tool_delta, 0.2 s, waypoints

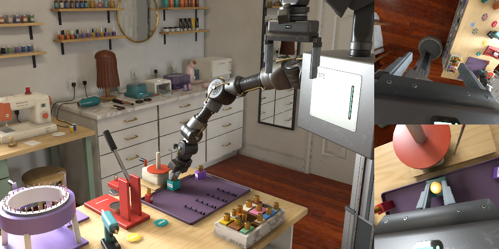R -71 809 1830, -34 87 37, 73 0 68, 25. L 252 157 989, 0 100 0, -74 0 68, 110. Base. Camera 881, 0 28 96, 100 1 0

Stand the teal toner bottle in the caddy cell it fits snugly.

R520501466500500500475 L500499500 B500500500
